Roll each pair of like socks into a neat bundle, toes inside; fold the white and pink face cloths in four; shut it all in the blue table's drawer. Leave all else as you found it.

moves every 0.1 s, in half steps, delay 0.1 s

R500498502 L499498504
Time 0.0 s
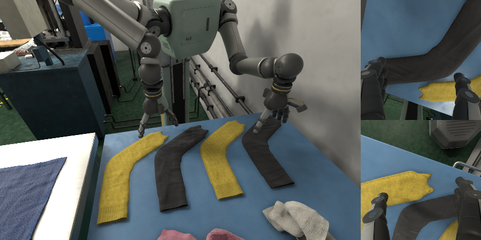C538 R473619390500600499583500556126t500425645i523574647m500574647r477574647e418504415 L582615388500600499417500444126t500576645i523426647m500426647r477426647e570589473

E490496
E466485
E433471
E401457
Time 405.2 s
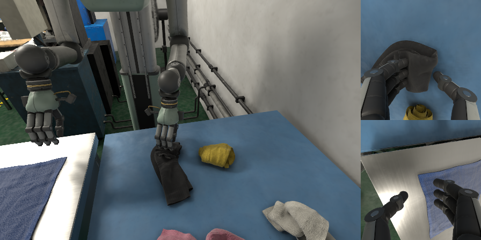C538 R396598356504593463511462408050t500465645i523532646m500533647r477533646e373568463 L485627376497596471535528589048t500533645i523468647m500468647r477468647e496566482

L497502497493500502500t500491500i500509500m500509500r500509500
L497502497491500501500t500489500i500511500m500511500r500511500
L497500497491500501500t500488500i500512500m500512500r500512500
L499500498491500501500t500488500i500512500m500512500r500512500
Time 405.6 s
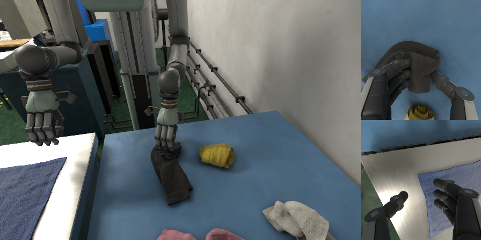C538 R396598355504593463511462408050t500465645i523532646m500533647r477533646e373568463 L485627375496594467535532588030t500525645i523477647m500477647r477477647e497566484

L499500498491500501500t500494500i500504500m500501500r500505500
L497500497489500501500t500490497i500505498m500506498r500505498
L497500497487498500500t500482492i500510496m500511496r500510496
L499500498485500502500t500477489i500514495m500515495r500513495
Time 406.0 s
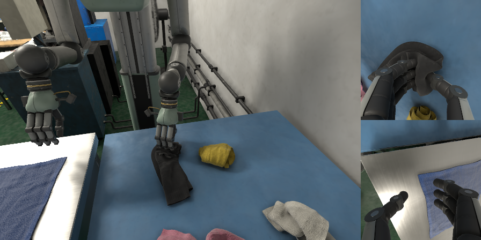C538 R396598355504593463511462408050t500465645i523532646m500533647r477533646e373568463 L484627373495592460535539585014t500516644i523485646m500484646r477485646e500565486

L499502498483500501500
L497502497480500502500m500513495r500509497
L496502499478500504500m500514495
L498502499476500503500i500508497
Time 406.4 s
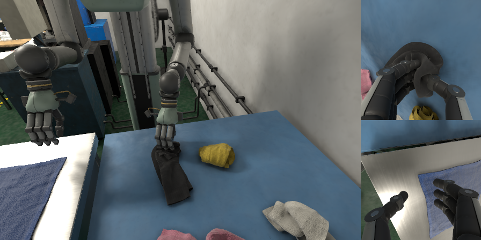C538 R396598356504593463511462408050t500465645i523532646m500533647r477533646e373568463 L484627372494586449534550580007t500510642i523491644m500486646r477491644e503563491

L499502502483500501500t500484492
hold
hold
Lt500484492
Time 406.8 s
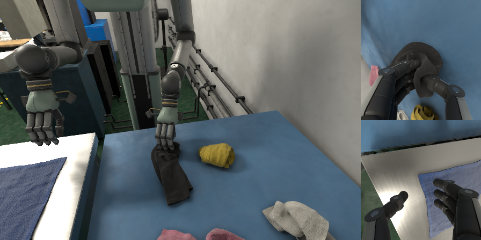C538 R396598356504593463511462408050t500465645i523532646m500533647r477533646e373568462 L484628372493580441533558574007t500510642i523491645m500485647r477491645e504562494

hold
hold
L499492498510498501500i500508497
L498486493519496500500m500514495
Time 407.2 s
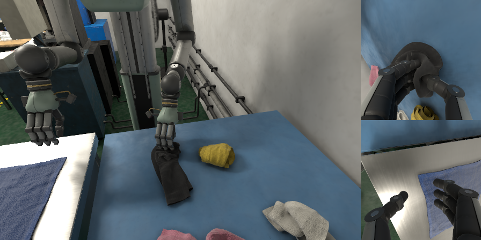C538 R396598356504593463511462408050t500465645i523532646m500533647r477533646e373568462 L484627372493582443533556576007t500510642i523491645m500485647r477491645e504563493

L499484491523496499500t500485492
L500484494525496499500
L500484494523494499500t500485493
L498488493523494499500i500506498r500506498
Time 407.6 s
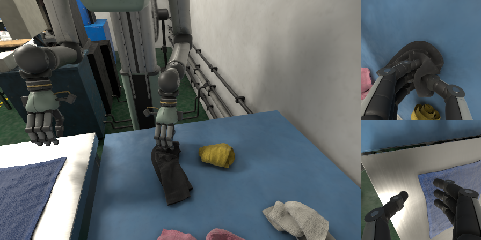C538 R396598355504593463511462408050t500465645i523532646m500533647r477533646e373568462 L483624370495591458530541586007t500510642i523492645m500485647r477492644e500566484

L500490494523492499500t500486493
L498490493523492501500m500513496
L498490493523492501500t500486493
L498488493523492499500t500487494r500505498
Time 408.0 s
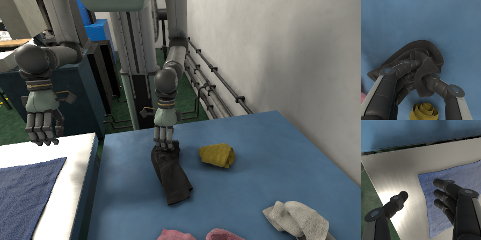C538 R396598355504593463511462408050t500465645i523532646m500533647r477533646e373568463 L483623369497596474525526593007t500510643i523492645m500486647r477492645e494568474

L500490494523490499500i500505498m500512496
L499490491523490499500t500488494
L499492489523490499500t500488495i500504499r500504499
L501494490521488498500t500489495m500510496r500503499
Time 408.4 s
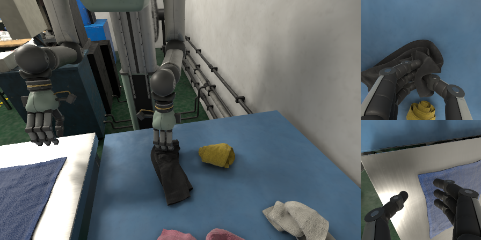C538 R396598355504593463511462408050t500465645i523532646m500533647r477533646e373568463 L483621367499600491518509598007t500511643i523492645m500486647r477492645e491568462

L501494490521488498500
L501494490521490498500t500490496i500503499m500510497
L501494490522490496500t500491496m500509497r500502499
L501496490522488496500i500502499
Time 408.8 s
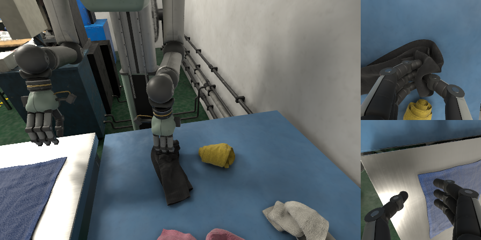C538 R396598355504593463511462408050t500465645i523532646m500533647r477533646e373568463 L483620365501600507510493599007t500511644i523493645m500487647r477492645e490567451

L502498488522488496500t500492496
L502500488520488496500t500492497m500508498r500502500
L502500486520488496500t500493498
L502500488520488496500i500501500r500501500
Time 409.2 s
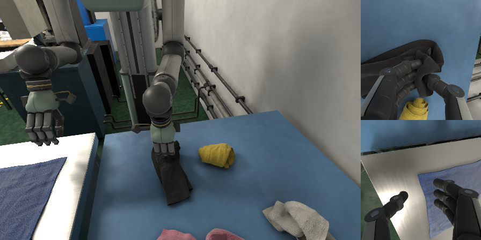C538 R396598355504593463511462408050t500465645i523532646m500533647r477533646e373568463 L484620362502597523501477597007t500511644i523493645m500487647r477492646e490564439

L502500488520488496500t500494498m500507498
L502502488520488496500t500495498
L502502488520488496500t500496498i500501500m500506498r500501500
L503504490521488494500t500497499i500500501m500505498r500499500
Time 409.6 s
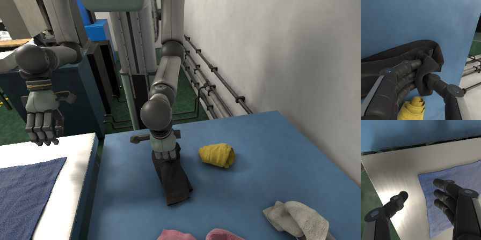C538 R396598355504593463511462408050t500465645i523532646m500533647r477533646e373568463 L484621359503592539491462592008t500512644i523492646m500487647r477491646e489559427

L503504490521490494500t500498499i500499500
L503504490521490494500t500499499i500499500r500499500
L502504494521492494500m500504499
L502504499523494494500t500498499
